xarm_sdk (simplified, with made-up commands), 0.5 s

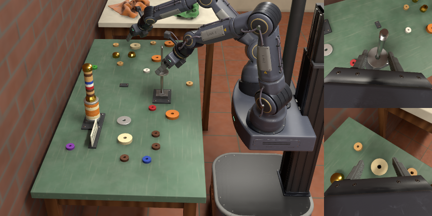R 665 -489 821, 43 -50 -76, -76 -65 0, 75. L 498 7 904, 58 -31 -76, -47 -88 0, 53. Base. Camera 429 1582 1760, 4 -83 -56, -100 -4 0
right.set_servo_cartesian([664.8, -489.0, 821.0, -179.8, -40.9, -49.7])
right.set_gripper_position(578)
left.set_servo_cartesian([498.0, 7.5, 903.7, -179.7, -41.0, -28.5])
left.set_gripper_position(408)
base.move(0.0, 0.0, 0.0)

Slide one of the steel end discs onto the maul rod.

right.set_servo_cartesian([664.6, -489.9, 792.6, -179.8, -40.9, -49.7])
left.set_servo_cartesian([497.8, 7.9, 823.1, -179.7, -41.0, -28.5])
left.set_gripper_position(334)
